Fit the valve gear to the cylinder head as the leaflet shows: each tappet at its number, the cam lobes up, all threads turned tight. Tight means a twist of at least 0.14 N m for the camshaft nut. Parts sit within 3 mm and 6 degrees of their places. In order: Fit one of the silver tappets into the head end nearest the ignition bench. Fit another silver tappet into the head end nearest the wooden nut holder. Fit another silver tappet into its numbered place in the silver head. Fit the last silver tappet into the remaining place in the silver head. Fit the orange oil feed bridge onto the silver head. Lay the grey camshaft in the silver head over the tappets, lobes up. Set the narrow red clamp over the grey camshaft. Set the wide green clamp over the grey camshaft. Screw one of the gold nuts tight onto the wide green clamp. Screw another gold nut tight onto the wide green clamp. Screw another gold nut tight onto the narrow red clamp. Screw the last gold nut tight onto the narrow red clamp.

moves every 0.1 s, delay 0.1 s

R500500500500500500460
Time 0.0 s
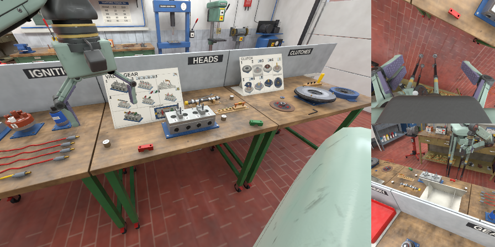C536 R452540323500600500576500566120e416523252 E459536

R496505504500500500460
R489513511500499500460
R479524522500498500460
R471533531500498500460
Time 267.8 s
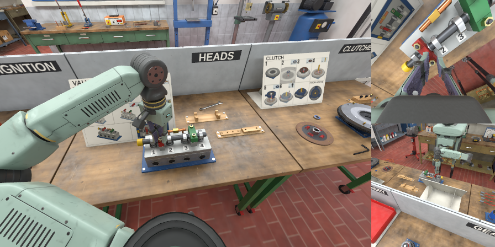C544 R476593334499600500591501458021e412555276 E490544

R499500500500438500500e504471486
R499500500500438500500
R500499501501439500500
R500500501501438500500e503488493
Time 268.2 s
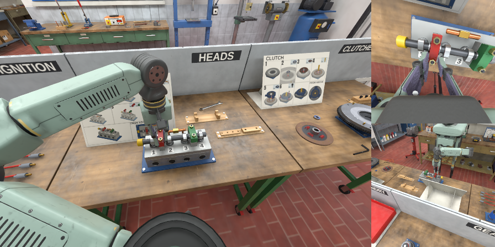C544 R476593335499600499590501544022e414543271 E490544

R499500500500437500500e499502499
R499500500500438499500e498506501
R500500500500439500500e499500499
R500500500500439500500e499500499
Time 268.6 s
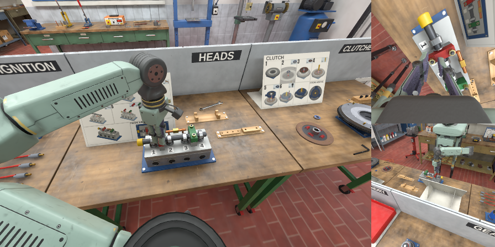C544 R476593335500600499509501600021e415540269 E490544

R500500500500439500500e500500499
R499500500500438500500e499500498
R499500499500438500500e499500497
R500500499500438500500e500499498
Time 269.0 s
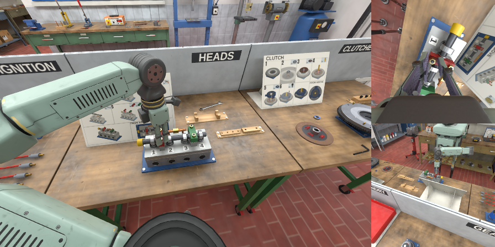C544 R476593335501600499436501577021e415540269 E490544

R500500500500439501500e500500500
R500500500500438501500e500499499
R500500500500441500500e500498498
R500500499500462500500
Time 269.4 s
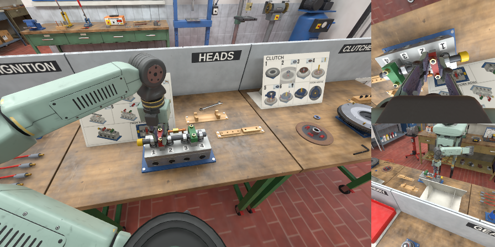C544 R476593335500600500400500498021e415540268 E490544

hold
R500500500
hold
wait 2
R500500500500504500478
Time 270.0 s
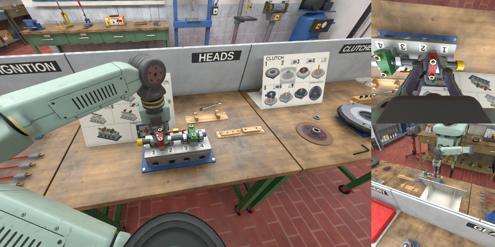C544 R475593334500600500403500477022e415539268 E490544

R500500500500511500500
R500500500500530500500
R500500501500549500500
R500500501500560500500
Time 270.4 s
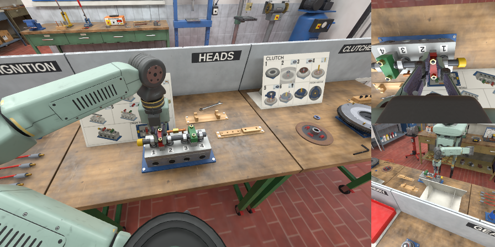C544 R475593334500600500400500497013e414542269 E490544

R500500501500562500500e496518508
R500500501500562500500e498510505
R500500501500562500500e500502502
R500500501500561500500e501496499
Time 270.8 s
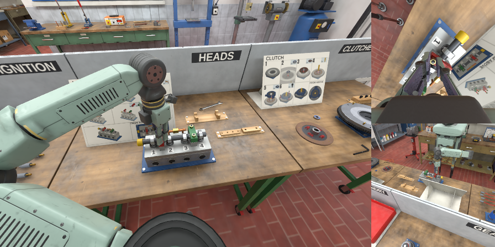C544 R476593334500600499435500576012e412550273 E490544

R500500501500562500500e501499501
R501500501500562500500e501497500
R501500501500562500500e500500501
R501500501500562500500e500500501
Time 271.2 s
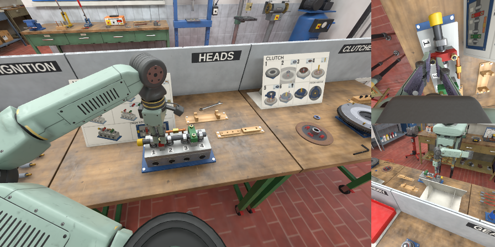C544 R476593334500600500517500598012e413549273 E490544

R501500501500561500500e500499500
R501500501500561500500e500502501
R501500501500561500500e501499500
R501500501500563500500e500502501
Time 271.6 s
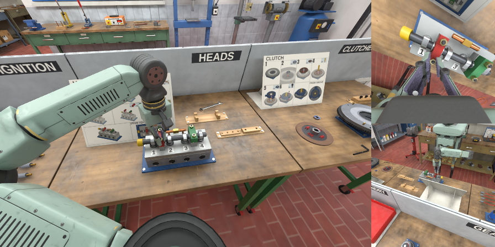C544 R476593334499600500588501548012e412550273 E490544

R501500500500560500500e500498499
R501500501500539500500
Re501497500
R501500501500503500500
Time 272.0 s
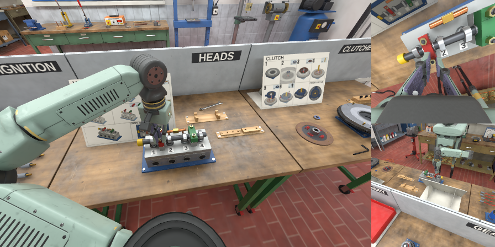C544 R476593334499600500597501475011e412550273 E490544

hold
R500500501500496500510
R500500501500475500500
R500500501500452500500
